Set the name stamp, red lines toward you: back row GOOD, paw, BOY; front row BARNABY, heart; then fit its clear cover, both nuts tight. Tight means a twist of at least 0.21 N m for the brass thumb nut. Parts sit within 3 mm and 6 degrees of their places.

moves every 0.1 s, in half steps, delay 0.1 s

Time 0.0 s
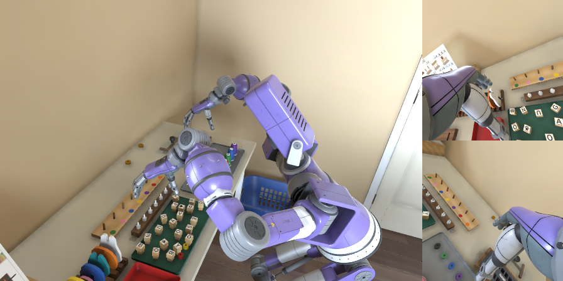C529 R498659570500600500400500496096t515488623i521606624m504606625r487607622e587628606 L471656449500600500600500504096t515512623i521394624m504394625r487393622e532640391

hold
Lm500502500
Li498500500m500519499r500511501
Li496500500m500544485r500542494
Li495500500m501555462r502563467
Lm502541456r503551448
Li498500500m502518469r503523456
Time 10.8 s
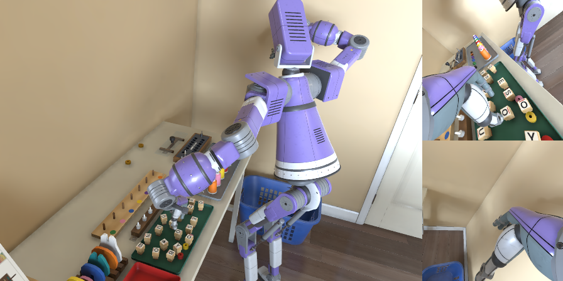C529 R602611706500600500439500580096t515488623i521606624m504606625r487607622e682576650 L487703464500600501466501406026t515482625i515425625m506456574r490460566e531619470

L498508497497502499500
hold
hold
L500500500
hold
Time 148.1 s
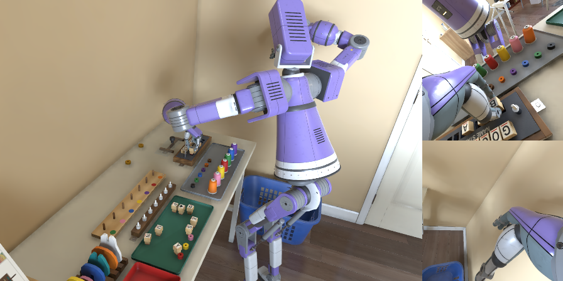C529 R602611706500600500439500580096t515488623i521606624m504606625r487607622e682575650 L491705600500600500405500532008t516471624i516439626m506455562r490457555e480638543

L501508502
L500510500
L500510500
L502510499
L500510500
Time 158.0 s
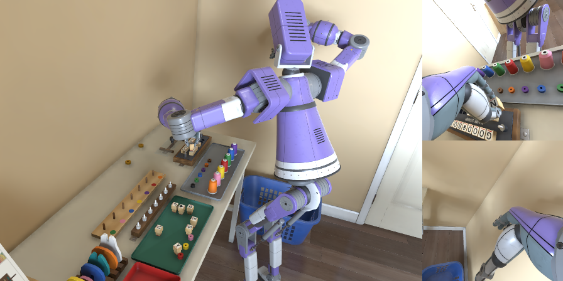C529 R602611706500600500439500580096t515488623i521606624m504606625r487607622e682575650 L491692593501600501402501480008t516471624i517440626m507455563r490457556e483632517

L528516614501568502500
L524530591500556500500
L517532560500538500500
L509526534498522501500
L504536514501512502500
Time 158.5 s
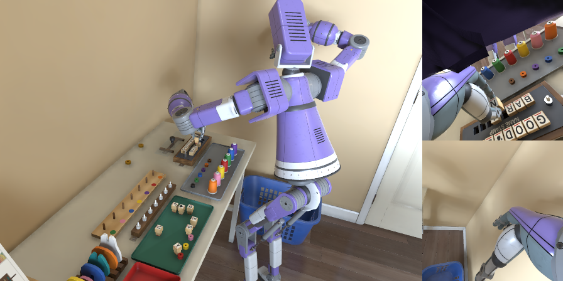C529 R602611706500600500439500580096t515488623i521606624m504606625r487607622e682575650 L496698616500600500404500529008t516471624i517440626m507455563r490457556e484646555

L500546504501504502500
L500536500
L500514500
hold
hold
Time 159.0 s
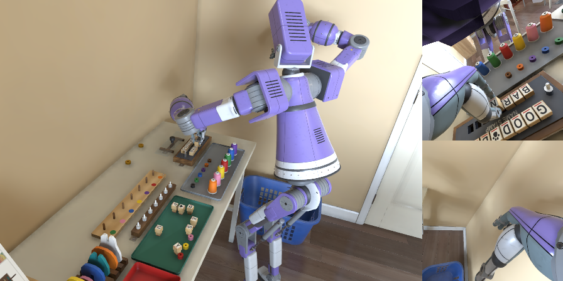C529 R602611706500600500439500580096t515488623i521606624m504606625r487607622e682575650 L496705618500600500405500532008t516471624i517440626m507455563r490457556e486648559

hold
L501504502500496500500
L501506502500492500500
L501508502
L500510500
L501510502t504482495
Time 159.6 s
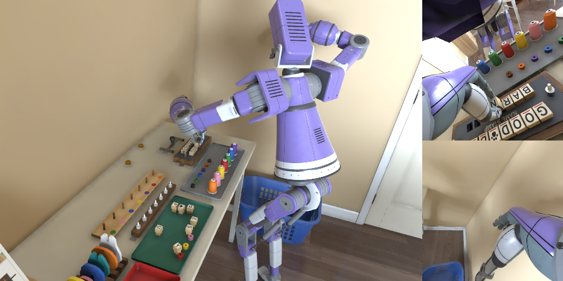C529 R602611706500600500439500580096t515488623i521606624m504606625r487607622e682575650 L496706618500600500404500528008t516471624i517440626m507455563r490457556e486649558

L500510500
L500510500
L500512500
L500512500
L502512499
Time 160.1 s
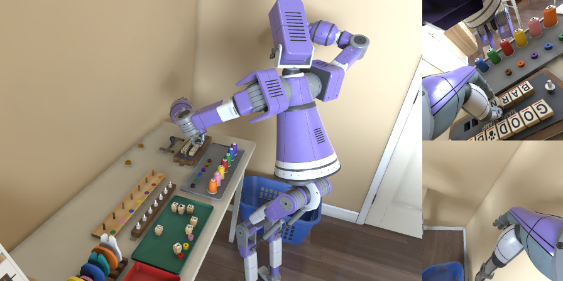C529 R602611706500600500439500580096t515488623i521606624m504606625r487607622e682575650 L496709618500600500404500528008t517471625i517440626m507455563r490457556e487650559

L502510499
L500510500
hold
L500504500t502482494
L500500500
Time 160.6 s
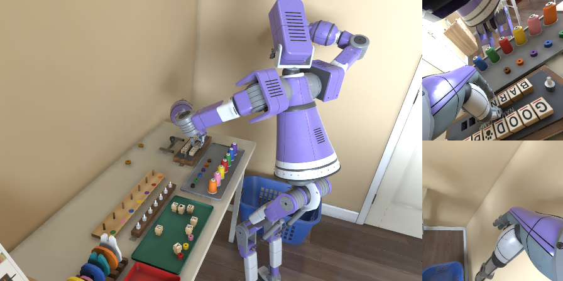C529 R602611706500600500439500580096t515488623i521606624m504606625r487607622e682575650 L497711618500600500404500528008t517471625i517440626m507455563r490457556e488650559

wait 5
Lt500491498i500508498
Lt500501500i500501500
Li500499500
L500500500t500501500i500499500
L502500499t500501500i500498500
L503496498t500502500i500497500
L503486498t500508500i500490500m500501504r500501503
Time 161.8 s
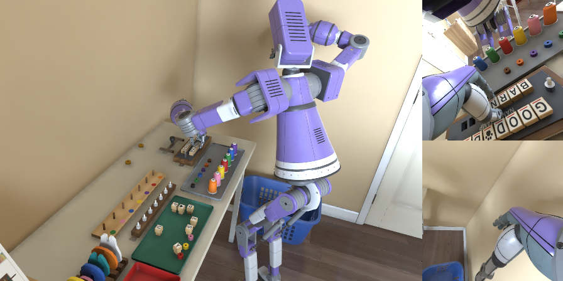C529 R602611706500600500439500580096t515488623i521606624m504606625r487607622e682575650 L497711618500600500404500528012t517474625i516438626m507455563r490457556e487650559

L504472495t499511500i499488500m500502507r500501505
L501444478500510500500t499508500m500502508r500501505
L497424455500526500500t499502500m500500506r500501505e473460467
L490442422500546500500t499498500m500499505r500501505e466448451
L489478392499562498500e469446437
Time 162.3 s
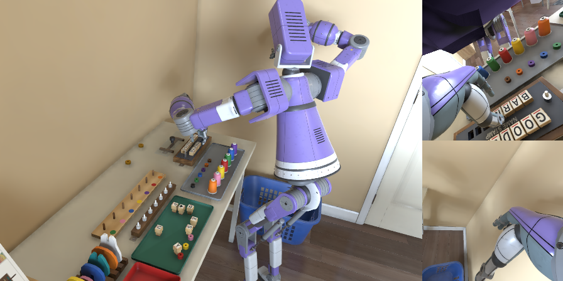C529 R602611706500600500439500580096t515488623i521606624m504606625r487607622e682575650 L497700613499600500407499536027t516484625i515425626m507457571r490459562e484646554

L489500376499570498500e474448429
L488500374499570498500e484454423
L490502371497570499500e493464418
L488500372497566499500
L488502372497556499500
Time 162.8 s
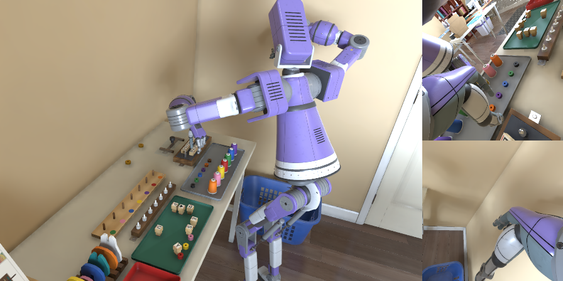C529 R602611706500600500439500580096t515488623i521606624m504606625r487607622e682575650 L494697583499600501443499582026t515482625i515425626m507456574r490459566e479633535

L488500372499548498500
L488500372499544498500
L488500372498542501500
L488500374498542501500
L488500374498542501500
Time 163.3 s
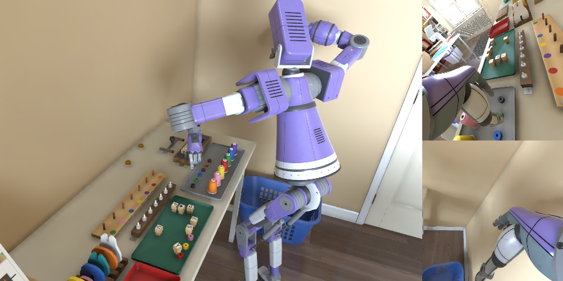C529 R602611706500600500439500580096t515488623i521606624m504606625r487607622e682575650 L492697550500600501484499599026t515481625i515425626m507456574r490459566e483620510

L488500374500536500500
L489500376500532500500
L488498374500530500500
L488500379498530501500
L490510394498526501500
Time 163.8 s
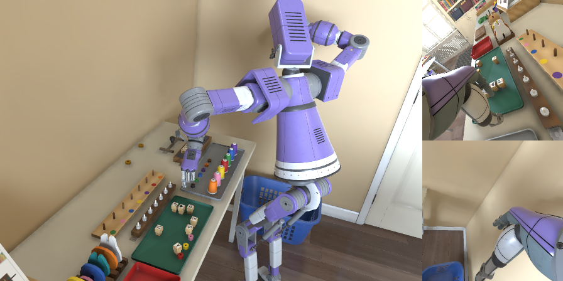C529 R602611706500600500439500580096t515488623i521606624m504606625r487607622e682575650 L489698517500600501516499599026t515481625i515425626m507456574r490459566e497598491

L491524415500520500500
L493538441500514500500
L496544463500508500500e491522501
L500530484500504500500
L500510496
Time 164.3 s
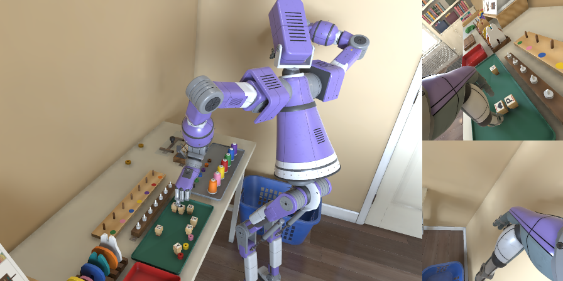C529 R602611706500600500439500580096t515488623i521606624m504606625r487607622e682575650 L487704497500600501533499595026t515481625i515425626m507456574r490459566e501591488

hold
hold
L498516501t500494500i500507500
L498528501
L500532500t500494500i500507500
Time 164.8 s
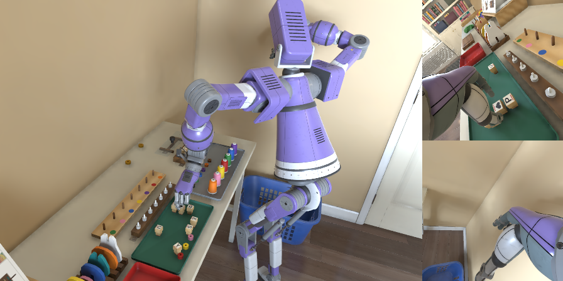C529 R602611706500600500439500580096t515488623i521606624m504606625r487607622e682575650 L487708496500600501533499594021t515479625i515428626m507456574r490459566e501592489

L500524500t500495500i500507500
L501514502t500495500i500507500
Lt500495500i501508500
Lt500495499i501508499
Li501506498
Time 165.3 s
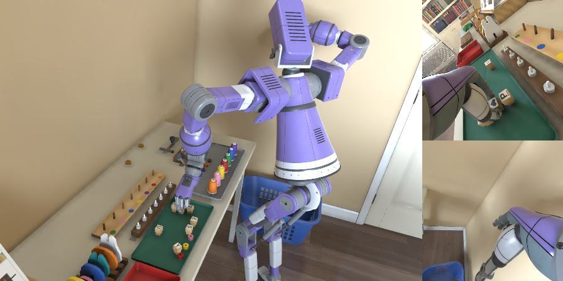C529 R602611706500600500439500580096t515488623i521606624m504606625r487607622e682575650 L487712497500600501533500594010t515472625i516438627m507456574r490459566e498597490

Lt500490497i501511496m500500498r500500498
Lt501483495i502516494m500500497r500500497
Lt502481494i503517494m500500497
Li503518494m500500497r500500497
Lm500500497r500500497
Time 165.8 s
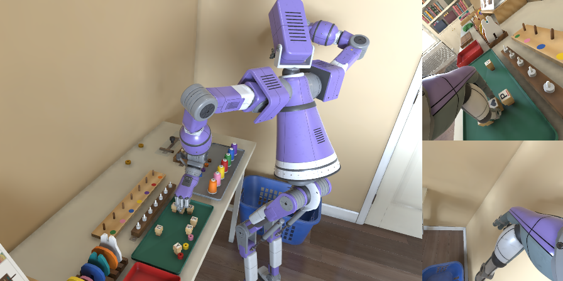C529 R602611706500600500439500580096t515488623i521606624m504606625r487607622e682575650 L487712497500600501533500594008t515471624i516439626m507456571r490459563e498597490

Lm500500497
L499496498i503518493m500500497r500500497
L499474498
L501446502t502483495m500500497r500499497
L503424521
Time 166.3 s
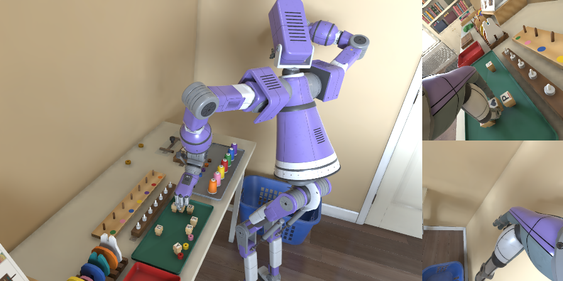C529 R602611706500600500439500580096t515488623i521606624m504606625r487607622e682575650 L487708496500600500533500594008t515471624i515440626m507456567r490459559e499595490

L507418543m500500497r500499498
L510434578e513490495
L513462607
L514484625m500499499r500499499
L513496627
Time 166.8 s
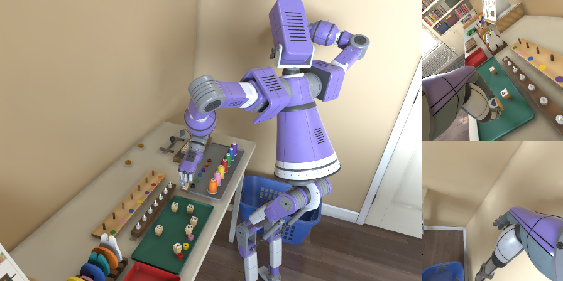C529 R602611706500600500439500580096t515488623i521606624m504606625r487607622e682575650 L489693514500600500533500594008t515471624i515440626m507456564r490458556e503589488

L515502626
L515502626500498500500
L516502628
L515500622
L514500608
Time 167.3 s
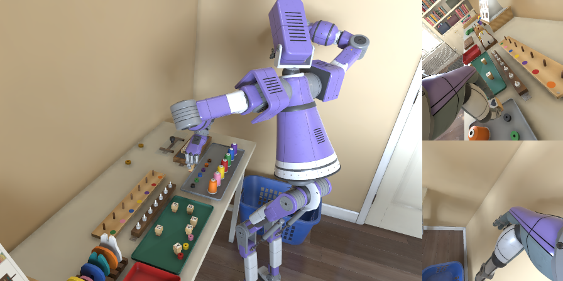C529 R602611706500600500439500580096t515488623i521606624m504606625r487607622e682575650 L493692546500600500532500595008t515471624i515440626m507455563r490457555e487615503

L513502595e468548594
L512502586e470518597
L509500597e472506612
L513500611e479508624
L516500623e486498636
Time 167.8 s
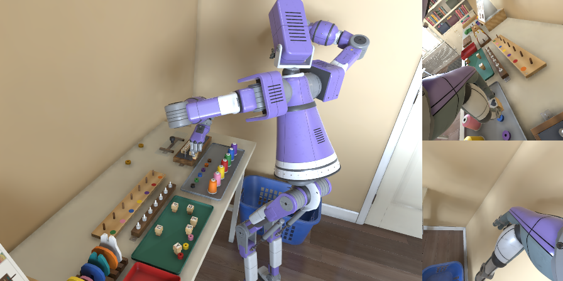C529 R602611706500600500439500580096t515488623i521606624m504606625r487607622e682575650 L495693572500600500532500595008t515471624i515440626m507455563r490457555e478627528

L516500621e498478637
L515500619e507460636
L515500622e519448638
L516500623e532444635
L514498625e545446629
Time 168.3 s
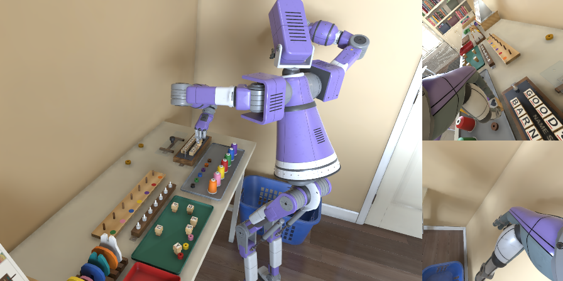C529 R602611706500600500439500580096t515488623i521606624m504606625r487607622e682575650 L499693604500600500532501595008t515471624i515440626m507455563r490457555e478621564

L514500625e555470616
L515502619502498499500
L514516606
L513534583
L507532554
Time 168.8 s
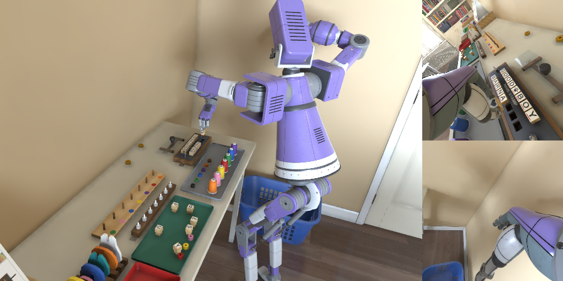C529 R602611706500600500439500580096t515488623i521606624m504606625r487607622e682575650 L502695634500600499531500595008t515471624i515440626m507455563r490457555e492616593

L504528535
L501536513
L502548503
L499536498
hold
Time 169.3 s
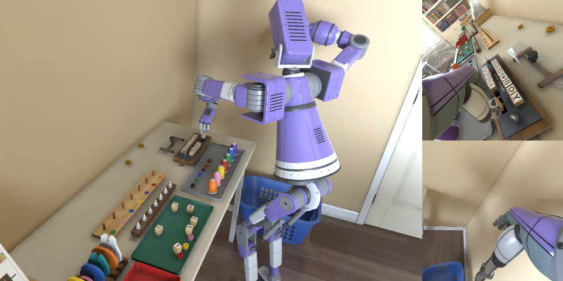C529 R602611706500600500439500580096t515488623i521606624m504606625r487607622e682575650 L503704640500600500531500595008t515471624i515440626m507455563r490457555e500623600

hold
L500500500
hold
L498502501
L497506499500498500500
L499510498
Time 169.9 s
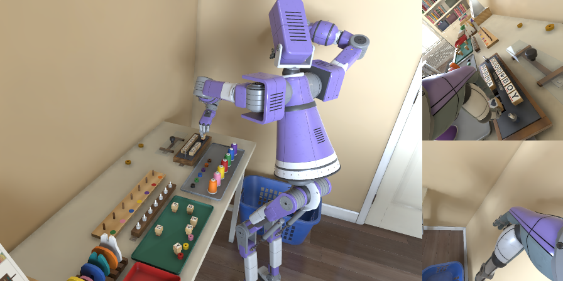C529 R602611706500600500439500580096t515488623i521606624m504606625r487607622e682575650 L503705640500600500531500595008t515471624i515440626m507455563r490457555e500624600

L500510500
L500510500
L500510500
L500510500
L500510500
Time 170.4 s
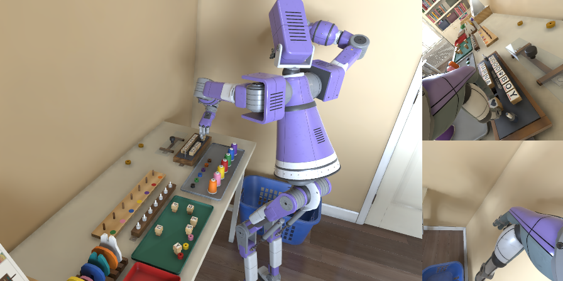C529 R602611706500600500439500580096t515488623i521606624m504606625r487607622e682575650 L503708640500600500530500595008t515471624i515440626m507455563r490457555e501626601

L500510500
L500510500
L500510500
L500510500
L500506500
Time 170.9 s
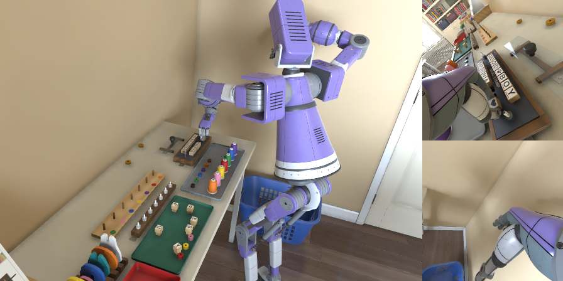C529 R602611706500600500439500580096t515488623i521606624m504606625r487607622e682575650 L503711640500600500530500595008t515471624i515440626m507455563r490457555e502628601

hold
L500500500
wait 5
Lt502489498i502511497
L500502500t500498500i500502500
Lt500501500i500499500
L500500500t500501500i500499500
Lt500502499i500498499
L500496500t500502500
L500486500t500507500i499491500m500501503r500501503
